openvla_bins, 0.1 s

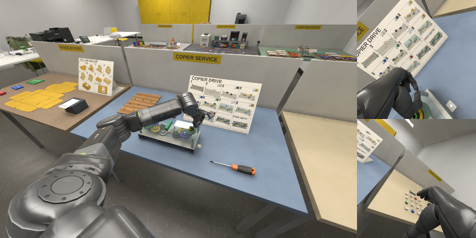R 576 289 218, 26 47 84, 50 -81 30, 96, tips 15 -12 123, 21 106 124, 4 106 125, -13 107 122, -28 104 102. L 110 36 734, -2 77 64, -59 51 -63, 0, tips 18 -34 107, 19 -53 108, 6 -45 66, -10 -41 59, -22 -40 54. Base. Head 37 38. Camera 597, -2 -77 -64

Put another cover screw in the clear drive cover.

128 128 128 128 128 128 255 128 128 128 128 128 128 128 128 128 128 128 128 128 128 128 129 128 128 128 139 137 0 128 128 128 128 128 128 128 128 128 128 128 128 128 128 128 128 128 128 128 128
